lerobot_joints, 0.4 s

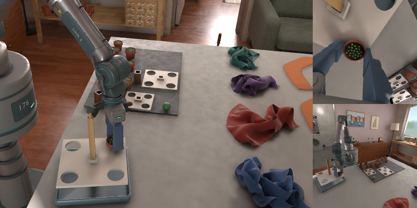R joints 16 44 88 3 51 -57, 610 -162 941, -5 5 -100, -62 78 7, 54. Torso joints 225. Base. Camera 960 -966 1679, -21 79 -57, 96 29 5
{"j1.pos": 16.4, "j2.pos": 44.1, "j3.pos": 88.2, "j4.pos": 2.6, "j5.pos": 51.3, "j6.pos": -56.5, "grip.pos": 60, "t1.pos": 224.7, "forward.pos": 0.0, "left.pos": 0.0, "turn_left.pos": 0.0}

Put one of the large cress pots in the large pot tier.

{"j1.pos": 16.5, "j2.pos": 44.5, "j3.pos": 88.1, "j4.pos": 2.7, "j5.pos": 51.0, "j6.pos": -56.6, "grip.pos": 74, "t1.pos": 224.7, "forward.pos": 0.0, "left.pos": 0.0, "turn_left.pos": 0.0}
